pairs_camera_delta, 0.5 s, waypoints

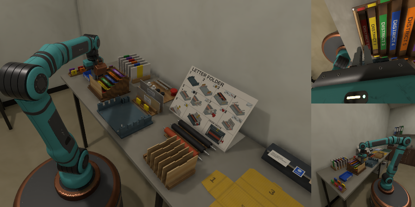R -376 -165 1305, -6 80 60, 77 -34 54, 8. Camera 802, 6 -80 -59

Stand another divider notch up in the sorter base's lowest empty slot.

position x=+125 y=+67 z=-136 rotation rx=+1.4 ry=-20.3 rz=-14.6 grip=+1
